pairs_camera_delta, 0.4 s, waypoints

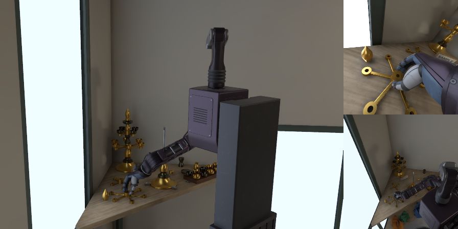R -199 350 1671, -33 95 -2, -58 -18 79, 31, tips 12 17 105, 20 60 106, 5 61 105, -8 34 56, -18 33 50. Base. Camera 704, 2 -98 -20

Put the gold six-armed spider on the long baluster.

position x=+1 y=+2 z=+0 rotation rx=-0.1 ry=+0.1 rz=-0.1 grip=-20 thumb thumb_x=+1 thumb_y=+12 thumb_z=-2 index index_x=-1 index_y=-9 index_z=-1 middle middle_x=+0 middle_y=-9 middle_z=-2 ring ring_x=+0 ring_y=+0 ring_z=-1 little little_x=+0 little_y=+1 little_z=-1 | base forward=+0 left=+0 turn_left=+0.0
